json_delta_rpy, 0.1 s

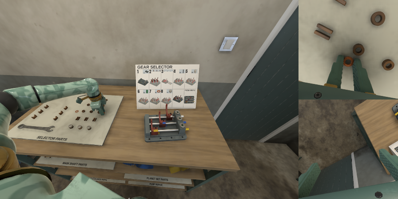R 516 -368 481, 0 0 -100, 0 100 0, 110. L 435 478 25, 0 0 -100, 85 53 1, 18. Base. Camera 136 30 525, 70 27 -66, 36 -93 0

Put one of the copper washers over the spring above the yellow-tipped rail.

{"left": {"position": {"x": -0.2, "y": -0.1, "z": 3.5}, "grip": 0.00}}
